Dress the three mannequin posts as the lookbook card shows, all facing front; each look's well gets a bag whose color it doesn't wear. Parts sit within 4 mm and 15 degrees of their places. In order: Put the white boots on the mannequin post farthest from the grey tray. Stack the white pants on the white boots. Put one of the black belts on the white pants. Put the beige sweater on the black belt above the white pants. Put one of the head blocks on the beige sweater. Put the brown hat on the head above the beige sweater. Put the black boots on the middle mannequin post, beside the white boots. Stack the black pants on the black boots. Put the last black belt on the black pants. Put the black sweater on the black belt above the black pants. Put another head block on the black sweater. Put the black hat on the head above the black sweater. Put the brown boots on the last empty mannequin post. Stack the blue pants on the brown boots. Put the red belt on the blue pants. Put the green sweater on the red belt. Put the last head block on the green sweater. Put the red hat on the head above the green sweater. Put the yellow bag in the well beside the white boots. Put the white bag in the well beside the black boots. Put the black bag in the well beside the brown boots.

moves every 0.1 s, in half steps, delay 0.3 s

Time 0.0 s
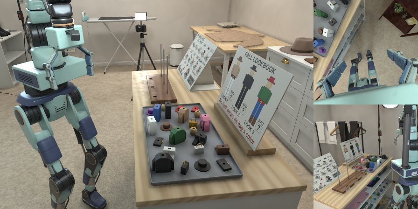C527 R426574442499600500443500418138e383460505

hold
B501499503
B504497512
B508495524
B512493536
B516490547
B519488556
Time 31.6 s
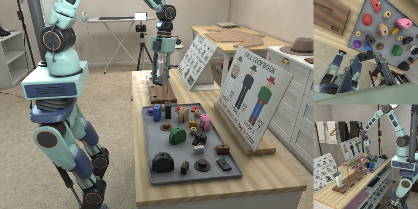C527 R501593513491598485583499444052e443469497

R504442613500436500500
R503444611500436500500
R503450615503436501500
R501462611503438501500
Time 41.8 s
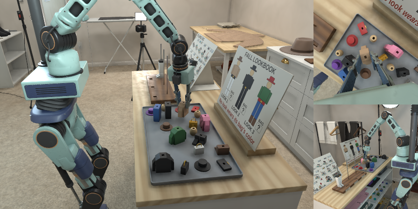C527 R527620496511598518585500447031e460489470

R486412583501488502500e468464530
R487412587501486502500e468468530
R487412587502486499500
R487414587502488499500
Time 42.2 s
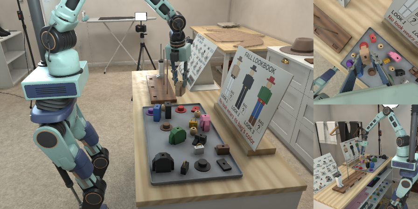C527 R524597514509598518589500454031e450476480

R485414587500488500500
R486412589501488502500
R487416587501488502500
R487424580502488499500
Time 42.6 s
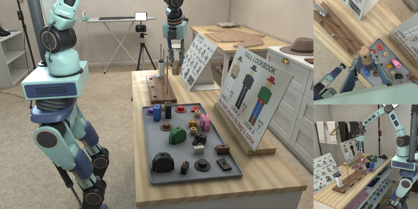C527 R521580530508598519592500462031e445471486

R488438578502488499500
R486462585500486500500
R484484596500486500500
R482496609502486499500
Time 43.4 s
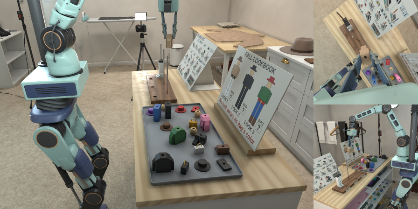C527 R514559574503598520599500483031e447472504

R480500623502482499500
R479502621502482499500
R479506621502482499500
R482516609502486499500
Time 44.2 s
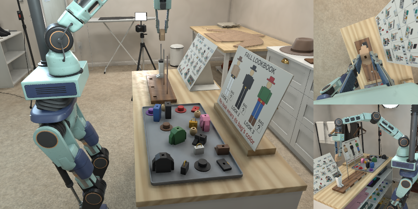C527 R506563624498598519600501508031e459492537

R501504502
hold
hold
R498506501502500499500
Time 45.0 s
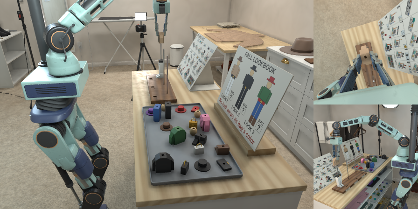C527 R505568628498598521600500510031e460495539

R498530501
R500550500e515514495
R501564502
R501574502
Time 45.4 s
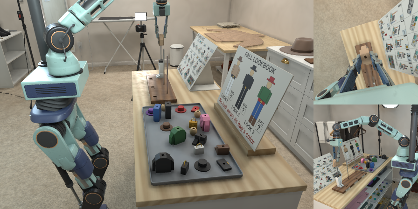C527 R505571628498598521600500510031e460495539

R498574501
R498562501
R501544502
R501530502
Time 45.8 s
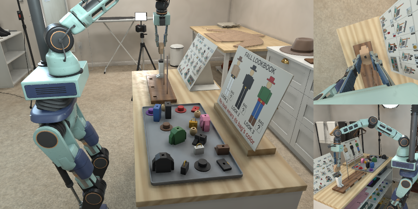C527 R505586628498598521600500510031e463499539

R500518500500500500513
R500508500
hold
hold
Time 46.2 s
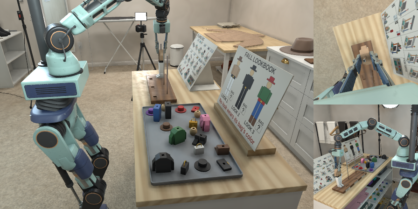C527 R505595628498598521600500510031e465502540

R500500500
hold
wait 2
R503486495500500500503
R504468488500502500500
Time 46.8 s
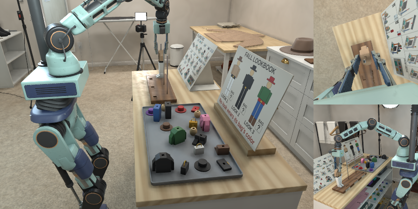C527 R505595629498598521600500510044e465503540

R509448470500506500500
R516440448500510500500
R525438424502516499500
R530440406503520501500
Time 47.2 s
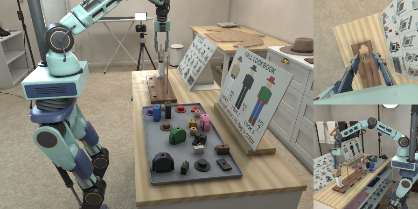C527 R506591627498598521600500509047e465501539

R531444397501522502500
R530456399501522502500
R533480396500524500500
R535500389500524500500
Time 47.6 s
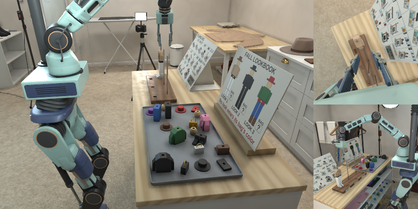C527 R512576606502597522600500494047e460486522

R537514384500524500500e490478438
R539522384501524502500
R537526384501526502500
R537528384500526500500
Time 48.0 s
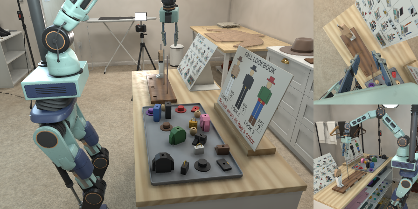C527 R519574583506597523597500476047e456478508

R533538392500524500500
R533554396500522500500
R531564403500522500500
R531568403499522498500
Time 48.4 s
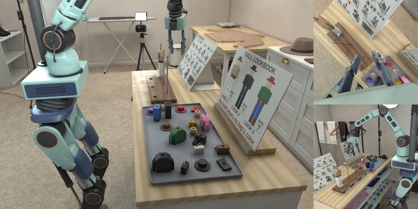C527 R526580561509597522592500460047e454477499

R531572403499520498500
R532570405500520500500
R530572401500522500500
R530570406499522498500
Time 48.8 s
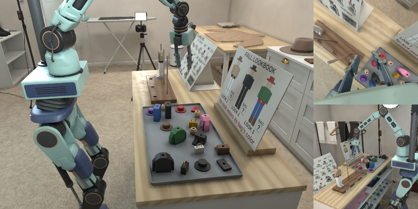C527 R533596537514597521583501444047e458480489

R528572406499520498500
R528574408499520498500
R526570420499518498500
R520566434499514498500
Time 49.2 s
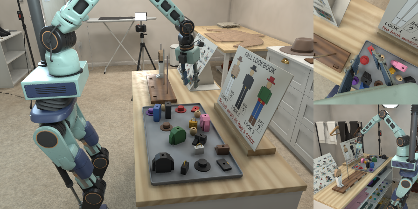C527 R539610519516597519574501433047e462485484

R513552458500510500500
R508536478
R502518493
hold
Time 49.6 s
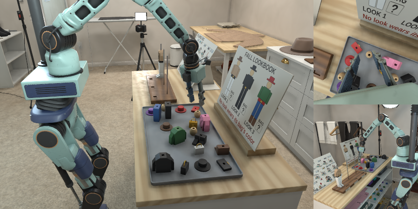C527 R544626502519597518565501424047e469497475

hold
R500498500
R500502500
R500512500
R500524500
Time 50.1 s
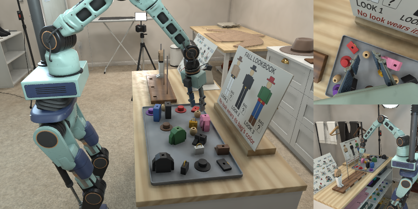C527 R544628501519597517565501424047e470498475

R500534500
R500540500
R500534500
R500524500499500498476
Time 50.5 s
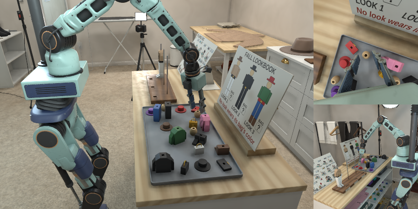C527 R544633501519597517565501424047e472501475

R500512500
hold
hold
hold
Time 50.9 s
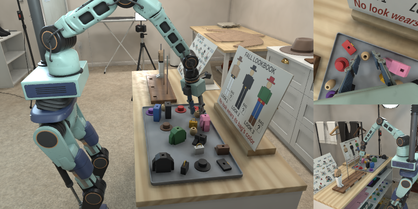C527 R544638501519597517565500424041e474504475

hold
R500498500
R499486503
R498468507
R494444519
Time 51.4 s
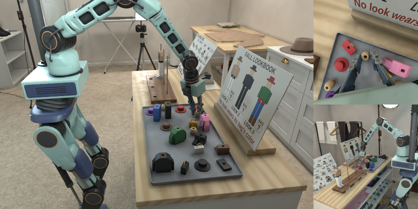C527 R544638501520597517565500424031e474504475

R489428535
R480418559
R475418578
R473420589
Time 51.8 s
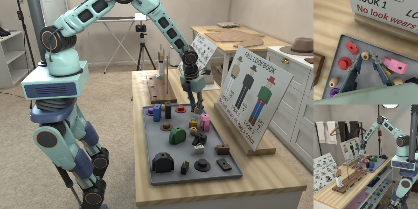C527 R544631503520597517565500424031e471500476

R470426592501500502500
R470428594e463458546
R470428594e463462542
R469428597
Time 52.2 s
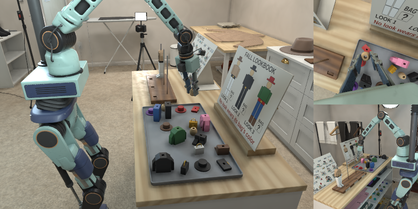C527 R539614518520597517565500424031e463486486

R468428595
R470430594
R469430597
R467440604
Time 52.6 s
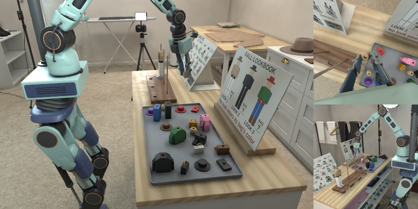C527 R532598539520597517565500424031e455477497

R466454606
R465460609
R465462611
R465464609
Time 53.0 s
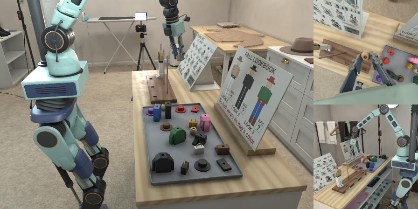C527 R525583560520597516565500424031e448472507

R465470611
R464476613
R463482616
R462488618
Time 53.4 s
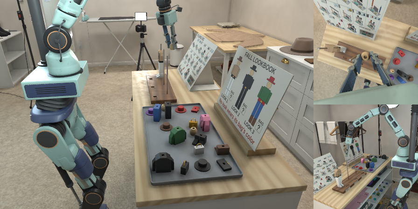C527 R517574587520597516565500424031e445473520

R463492616
R467504602
R474516580
R484524554
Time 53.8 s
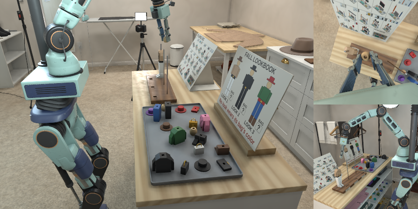C527 R510570609520597516565499424031e446477530

R491526528
R496516512
hold
hold
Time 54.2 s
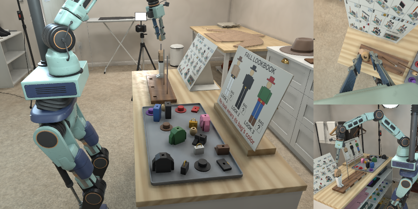C527 R504573627520597516564499424031e446484543

hold
R502508499
R502514499
R502514499
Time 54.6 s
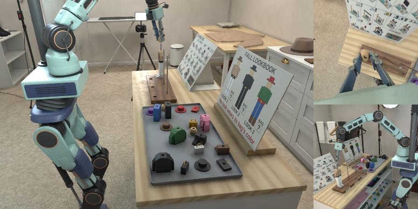C527 R504575628520597516565500424031e446485544

R502512499
R500522500
R500532500
R500538500
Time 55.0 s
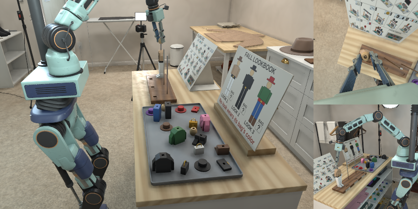C527 R504578628520597516565500424031e447486544

R500538500e511512503
R500530500
R500520500499500498513
hold
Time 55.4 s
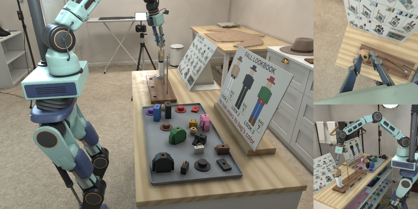C527 R504585628520597516565500424031e448487545

R500502500500500500500
hold
hold
hold
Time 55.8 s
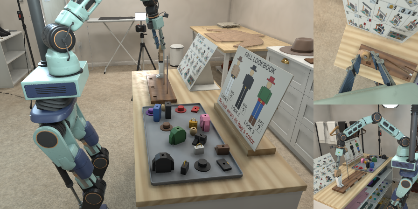C527 R504588629521597516565499424044e449489546

R500486500
R499468498
R499452485500508500503
R501446470499516503500
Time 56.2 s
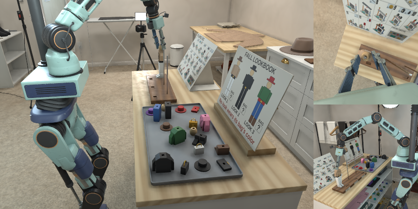C527 R504588628520597516565499424044e449489546

R501452439497532505500
R503464408496548508500
R503476389495560510500
R502486379496566512500
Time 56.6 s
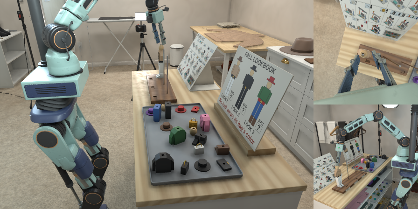C527 R504577621521597513554499416047e445482541

R502494375496568512500
R502498375497568511500
R502500375500568513500
R503500377500568513500
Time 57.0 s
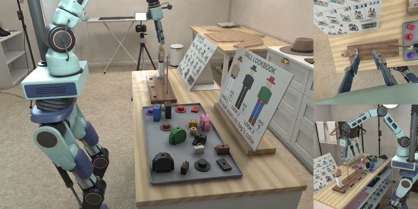C527 R505573596517599502510500400047e439474532

R503500377502568512500
R501500377504568511500
R501502384504564511500
R502508392505560509500
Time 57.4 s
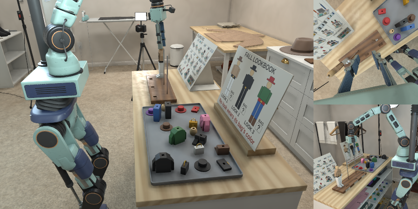C527 R505573572509600497465500406047e436469524

R503530402504554507500
R502550404504552507500
R503566402506552506500
R504570399508554504500
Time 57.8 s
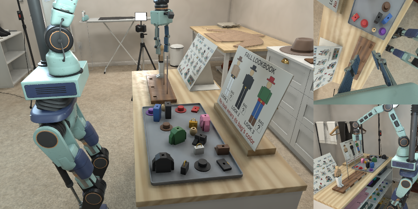C527 R505574548501600499426500433047e433466516

R502572398507554502500
R501570403507554502500
R502570400509556501500
R504572399508554499500e540520455
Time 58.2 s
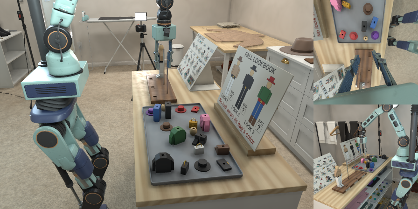C527 R505589526497600505405499467047e437466510

R502572398508554499500
R502570400508554499500
R502570400508554497500
R502570406507552496500
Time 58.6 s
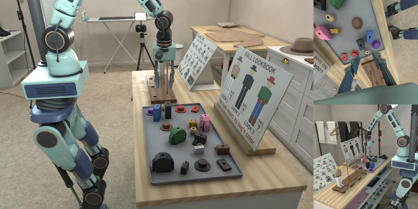C527 R506606502501599513401499514047e447471500

R501570420505546496500
R501562441503532497500
R501552466501518497500
R501538489499506498500
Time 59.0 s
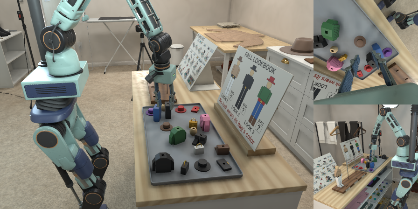C527 R506620484508598517412498547047e454477490

R499522498
hold
R500498500
hold
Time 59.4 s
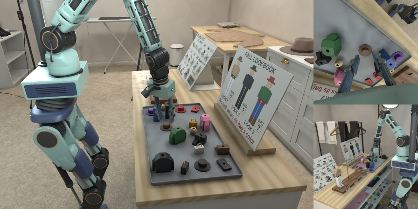C527 R506631478511598517418499557047e460484481

hold
hold
R500516500
R497532499
R497536499
